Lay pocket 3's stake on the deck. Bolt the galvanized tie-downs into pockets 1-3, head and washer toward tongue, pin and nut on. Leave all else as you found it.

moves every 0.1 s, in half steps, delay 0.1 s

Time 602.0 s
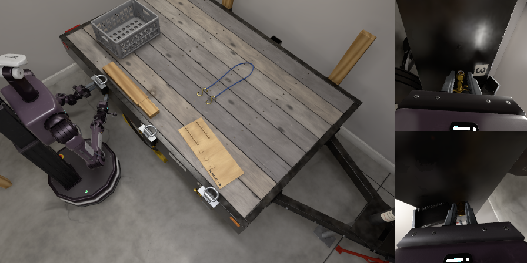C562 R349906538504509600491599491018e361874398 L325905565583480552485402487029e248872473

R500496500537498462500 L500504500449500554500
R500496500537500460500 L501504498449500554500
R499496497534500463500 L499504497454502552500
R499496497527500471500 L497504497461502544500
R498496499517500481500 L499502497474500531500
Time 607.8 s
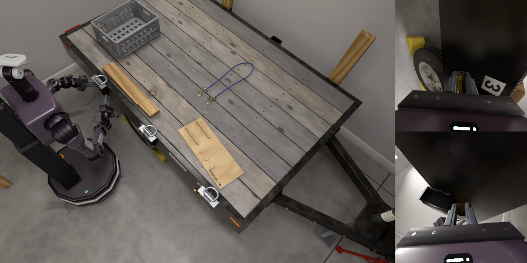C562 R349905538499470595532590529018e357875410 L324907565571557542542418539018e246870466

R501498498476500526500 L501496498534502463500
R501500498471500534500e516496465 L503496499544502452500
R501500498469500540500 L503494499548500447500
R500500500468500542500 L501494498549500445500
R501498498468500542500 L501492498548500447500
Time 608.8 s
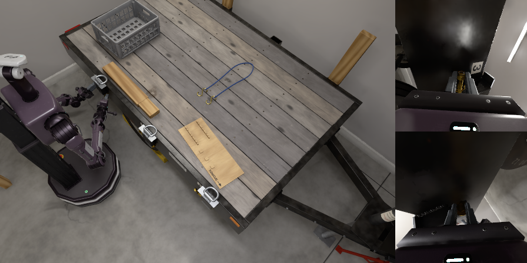C562 R349906538501526597473593475018e363874397 L324905565574450545463414466018e249874488

L499496497
R501498496502500501500
hold
hold
L500496500499500497511
hold
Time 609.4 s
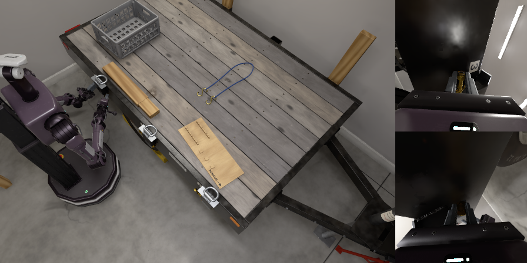C562 R349906538499529596470591472018e363874397 L324905565571444542458418461018e250874494

R501498498
hold
L499498497
L499500496500502500500
R501496498504500495500 L503498497494502506500
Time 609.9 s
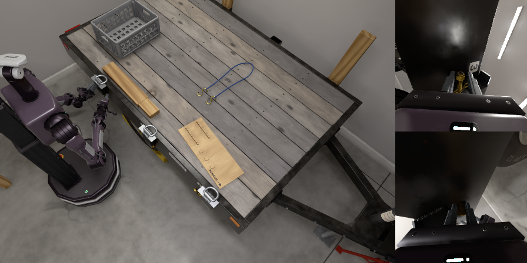C562 R349906538500529596470591472018e363873397 L324905565571443542458418461029e250874494

R501496498513500486500 L504498499483500519500
R499496497522500478500 L503500497472500533500
R499496497529500470500 L499502497461500544500
R498496499533500465500 L498504499454500552500
R500496500534500463500 L498506499451500555500
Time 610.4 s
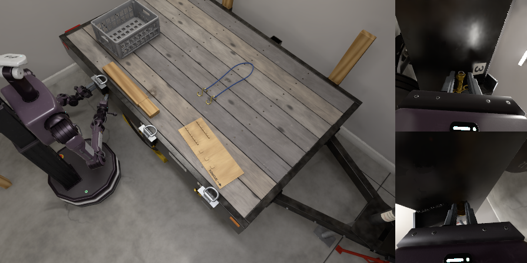C562 R349906538503514599486598487018e361874398 L325905565581471551478404481029e251873473

R500496500537500462500 L500504500449500554500
R503496499537500462500e495502539 L500504500449500554500
R499496497534500463500 L498504499452500553500
R498496499528500467500 L499502497461502546500
R498496499521500478500 L499500496471502534500
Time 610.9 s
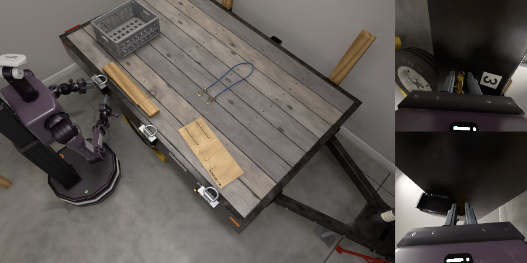C562 R349905538501479598522595520018e359875406 L324906565579539548528408528029e251869460

R498496499510500489500 L497500497485500518500
hold
hold
hold
R501498498
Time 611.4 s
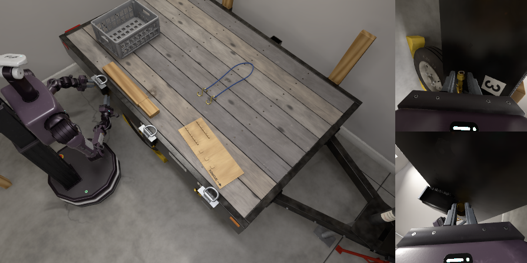C562 R349905538499470595533590529018e357875410 L324907565571557541542418539029e249870465

L500498500500500500471
R501498498502500501500
L501498498
hold
hold
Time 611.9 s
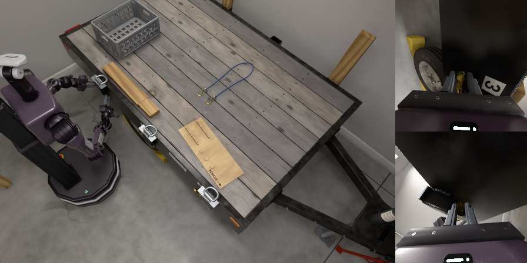C562 R349905538499470595532590529018e357875410 L324907565571557541542418539027e249870465

hold
hold
hold
R501498498499500504500 L501498498503500497500
R501498498492500510500 L501498498513500488500
R499498497486500516500 L501498498521500476500
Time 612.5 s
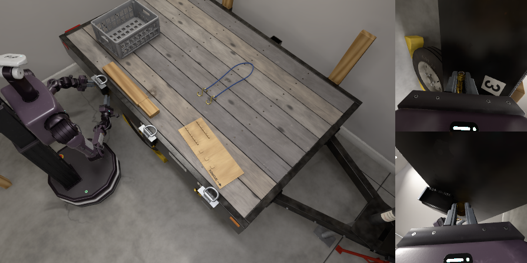C562 R349905538499472596530591527018e357875410 L324906565573554543540416537018e249870465

R499498497481500525500 L501496498531500466500
R501498498477500530500 L501496498535500461500
R501498498477500530500 L501496498537500460500
R501500498477500530500e512496479 L501494498537500460500
R501498498477500530500 L501494498537500460500
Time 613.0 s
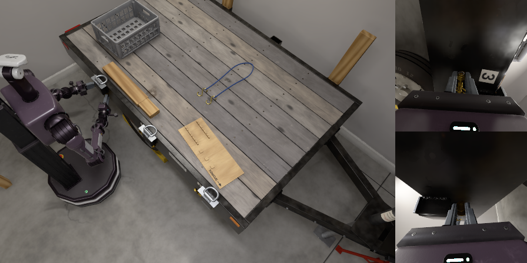C562 R349905538504494600507600505018e360875402 L324906565584511553508401507018e251869460

R500498500477500530500 L501494498538500458500
R498498499476500532500 L501494498536502457500
R498498499476500532500 L501492496535502459500
R498498499477500530500 L501492496536500457500
R498498499479500529500 L501494496535500459500
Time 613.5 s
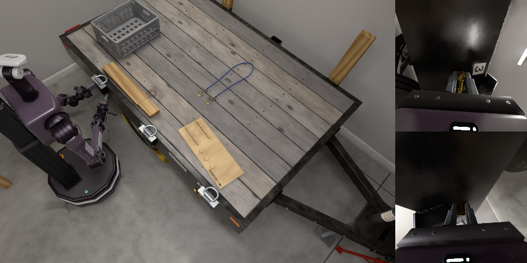C562 R349905538502521598479596480018e362874397 L325905565578459548470409472018e251874478

R498500499483498526500e511498506 L499496497528500467500
R498498499487498519500 L496494499521500478500
R501498498495500509500 L499494497511502487500
L499496497504502495500
hold
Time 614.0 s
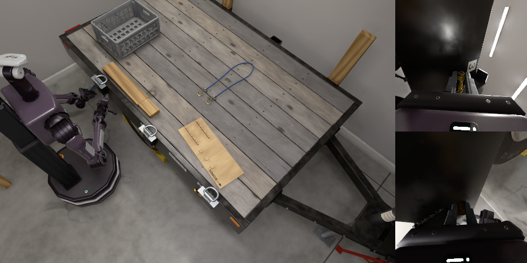C562 R349906538497534594464587467018e363873397 L324905565566434537451426455018e254873504

hold
hold
L499496497500502500511
hold
hold
hold
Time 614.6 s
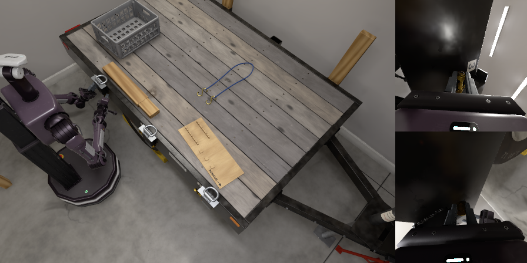C562 R349906538497534594464587468018e363873397 L324904565566434537451425455018e254873504

hold
hold
R498498499503500497500 L503498499497500503500
R498496499513500488500 L503500499487500512500
R498496499523500476500 L505500498477500524500
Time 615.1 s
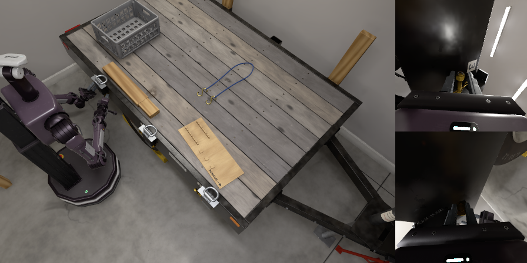C562 R349906538498532595466589469018e363873397 L324904565567437539453423457029e253873503

R501496498531500466500 L503500497469502534500e485504372
R501496498537500462500 L499500497465502539500
R501496498533500465500 L496502501468498538500
R500496500524500472500 L496504501475498529500
R500496500514500484500e504500512 L497502501486500516500
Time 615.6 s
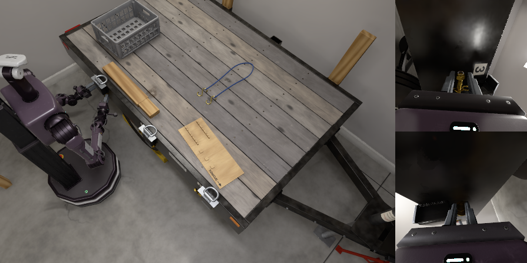C562 R349905538504503600496600497018e361874399 L325905565582474552480404482029e251873473

hold
R499498497
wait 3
L501498498500500500471
hold
hold
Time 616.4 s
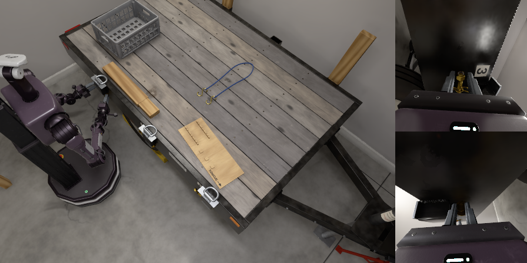C562 R349905538504499600501600501018e361874400 L324905565583480552484402486029e252872469

hold
hold
hold
R501498498497500503500 L499498497503500497500
R501498498490500511500 L499496497510500489500
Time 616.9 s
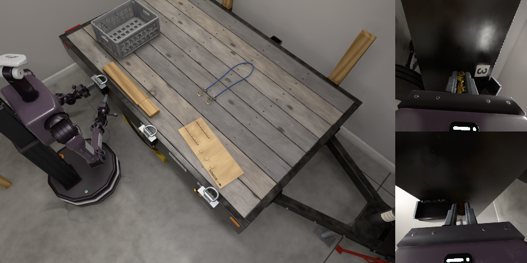C562 R349905538504501600500600499018e361874400 L324905565582479552484402486018e252872470

R501498498486500516500 L501496498514500484500
R501500498485500518500 L501496498514500484500
R498500499491500514500 L499496497512500489500
R499498497495500507500
hold
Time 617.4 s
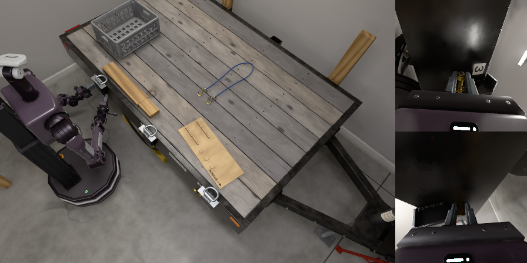C562 R349906538503512599488599489018e362874398 L324905565579464550474407475018e251874477

hold
hold
R500498500495500507500 L501498498508500488500
R500498500489500513500 L501496498517500481500
L500496500511502487500
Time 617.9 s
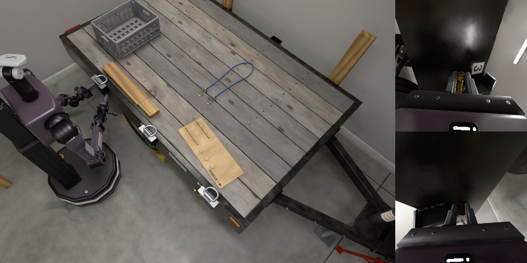C562 R349905538503516599484597484018e362874398 L324905565577457548468410471018e251874480

L499498497504502495500
hold
hold
R501498498
hold
R501498498498500506500 L501496498505502493500
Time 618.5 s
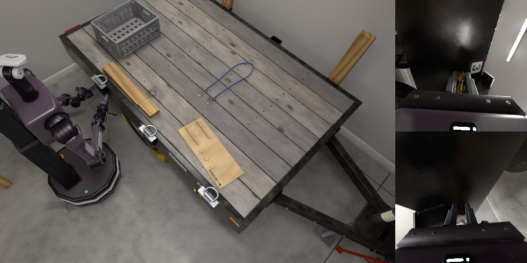C562 R349906538502518598482597483018e362874397 L324905565575453546465412467018e250874486

R501498498492500512500 L501496498512502483500
R500498500490500511500 L499496497512500483500
R498498499495500507500 L498496499507500492500
hold
hold
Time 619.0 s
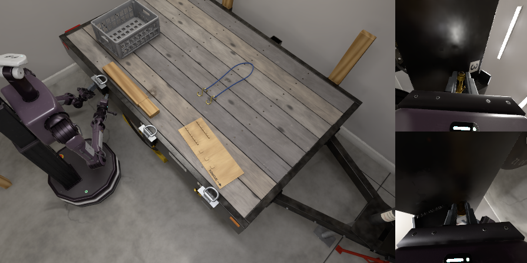C562 R349906538501524597475594477018e362874397 L324905565571443542457419461018e251874496

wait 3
R501498498
hold
hold
R501498498495500509500 L501496498508500488500
R501498498489500513500 L501496498515500480500
R500498500492500510500 L498496499511502487500
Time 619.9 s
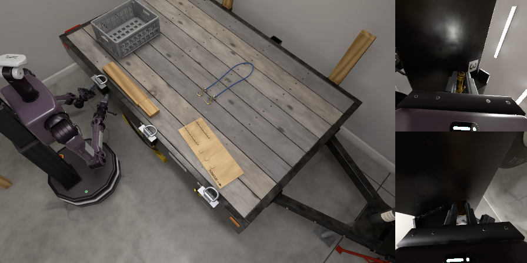C562 R349905538500527596472592474018e362874397 L324904565567437539453423457018e252874499

L498496499504500495500
R499498496 L499496496501500498500
L499496497
hold
hold
hold
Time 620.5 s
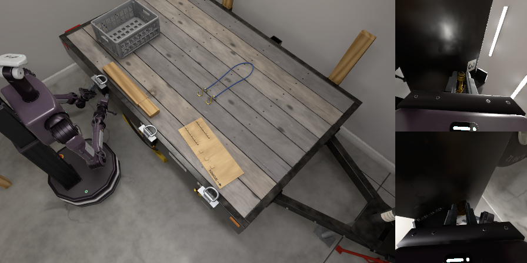C562 R349906538500530595469591472018e363874397 L324904565565434537451426454018e254873504

L498496499
hold
hold
L498498499499500497511
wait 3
L501496498
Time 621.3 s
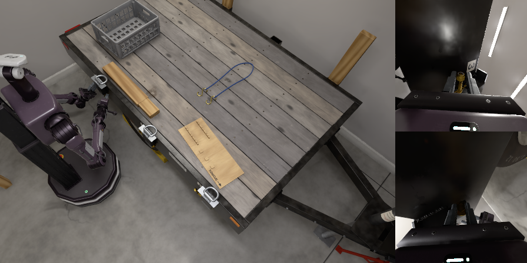C562 R349906538500530595470591471018e363874397 L324904565565433537450426454029e254873504

hold
R498496499503500499500 L501498498499500504500
R498496499511500491500e505498504 L503500499487500514500
R499496497519500481500 L503500497476502526500
R501496496524500474500 L504500495471502534500e489506380
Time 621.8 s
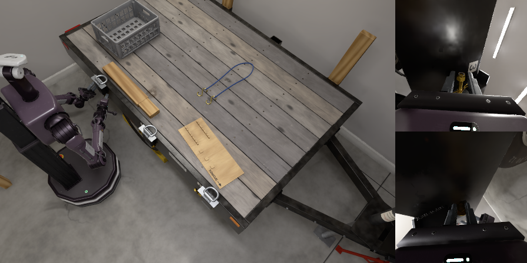C562 R349906538501525597474594476018e363873397 L325904565570441541456420460029e252874500

R499496497526500473500 L501500498466502537500
R501496498526498473500 L496502501465500539500
R500498500526498475500 L496504499468500538500
R500498500519500481500 L498504499476498528500
L500500500489498513500
